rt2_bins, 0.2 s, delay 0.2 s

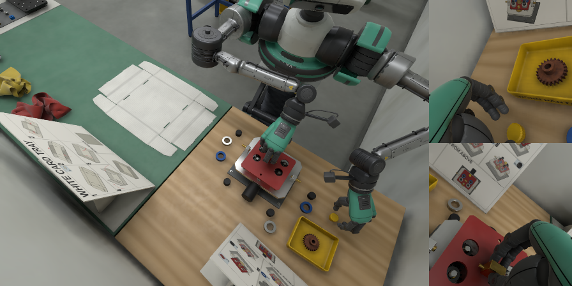R 471 111 131, 6 1 -100, 99 -10 6, 9, tips 15 36 124, 24 60 125, 6 60 125, -10 43 56, -22 42 51. L 504 385 54, -1 0 -100, -75 -66 1, 34, tips 14 -22 124, 24 -72 125, 6 -72 125, -10 -40 66, -22 -39 60. Base. Camera 842 97 766, -43 -24 -87, -53 85 3

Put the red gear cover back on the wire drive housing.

0 128 127 124 128 128 128 255 128 128 128 128 128 128 128 128 128 128 128 128 128 128 128 128 128 128 128 128 128 163 128 128 128 128 128 128 128 128 128 128 128 128 128 128 128 128 128 128
